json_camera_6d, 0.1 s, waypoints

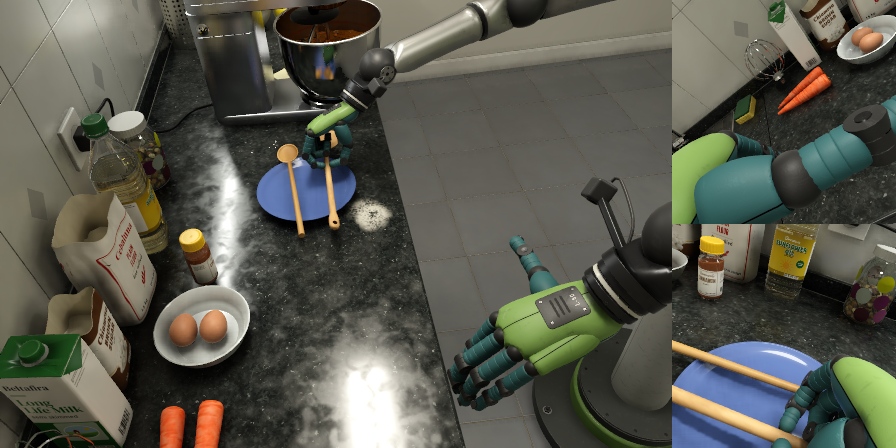R -19 -107 1092, 1 94 34, -99 4 -9, 1, tips 18 34 106, 19 55 108, 6 44 68, -10 41 60, -22 40 55. L 187 155 589, -4 73 68, 99 -8 14, 76, tips 123 -15 39, 21 -106 124, 4 -106 125, -13 -107 122, -29 -103 103. Camera 1614, -9 -72 -69
{"right": {"position": [-0.019, -0.107, 1.092], "rotation": [0.103, 0.339, -0.935, -0.995, 0.045, -0.093], "gripper": 0.001, "thumb": [0.018, 0.034, 0.106], "index": [0.019, 0.055, 0.108], "middle": [0.006, 0.044, 0.068], "ring": [-0.010, 0.041, 0.060], "little": [-0.022, 0.040, 0.055]}, "left": {"position": [0.187, 0.155, 0.589], "rotation": [-0.164, -0.673, 0.721, 0.986, -0.084, 0.145], "gripper": 0.076, "thumb": [0.123, -0.015, 0.039], "index": [0.021, -0.106, 0.124], "middle": [0.004, -0.106, 0.125], "ring": [-0.013, -0.107, 0.122], "little": [-0.029, -0.103, 0.103]}}

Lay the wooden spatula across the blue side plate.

{"right": {"position": [-0.019, -0.101, 1.098], "rotation": [0.102, 0.339, -0.935, -0.995, 0.045, -0.092], "gripper": 0.000, "thumb": [0.018, 0.036, 0.105], "index": [0.020, 0.052, 0.106], "middle": [0.006, 0.044, 0.067], "ring": [-0.010, 0.041, 0.060], "little": [-0.021, 0.040, 0.055]}, "left": {"position": [0.187, 0.155, 0.589], "rotation": [-0.172, -0.672, 0.720, 0.984, -0.090, 0.151], "gripper": 0.077, "thumb": [0.124, -0.015, 0.040], "index": [0.021, -0.106, 0.124], "middle": [0.004, -0.106, 0.125], "ring": [-0.013, -0.107, 0.122], "little": [-0.028, -0.104, 0.102]}}
